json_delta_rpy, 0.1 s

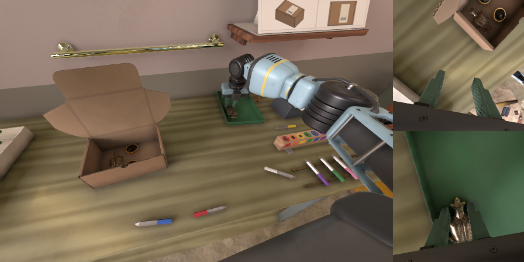R 726 -350 20, 19 -6 -98, -23 -97 1, 28. L 540 330 213, 0 -17 -98, -86 -51 9, 45. Base. Head -17 46. Camera 226 -24 431, 67 -20 -72, -29 -96 0

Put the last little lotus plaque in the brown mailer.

{"right": {"position": {"x": -4.1, "y": 1.1, "z": -0.1}, "rotation": {"roll": 0.2, "pitch": 0.9, "yaw": 0.0}, "grip": 0.40}}
